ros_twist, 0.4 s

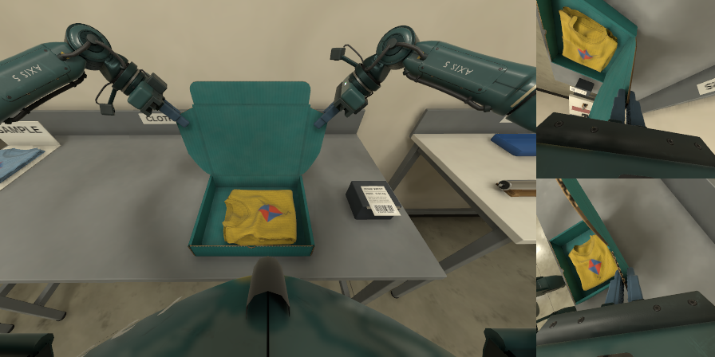R 580 -142 279, 18 53 -83, 95 -31 0, 8. L 576 229 284, 19 -55 -82, 94 33 -1, 5. Base. Head 0 45. Camera 110 0 529, 71 0 -71, 0 -100 0

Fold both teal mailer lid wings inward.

right_twist: {linear: {x: -0.019, y: 0.010, z: 0.002}, angular: {x: 0.00, y: -0.02, z: -0.61}}
right_gripper: {position: 0.009}
left_twist: {linear: {x: -0.018, y: -0.009, z: 0.002}, angular: {x: 0.01, y: 0.00, z: 0.62}}
left_gripper: {position: 0.009}
cmd_vel: {linear: {x: 0.000, y: 0.000}, angular: {z: 0.000}}
head: {pan: 0.00, tilt: 0.00}
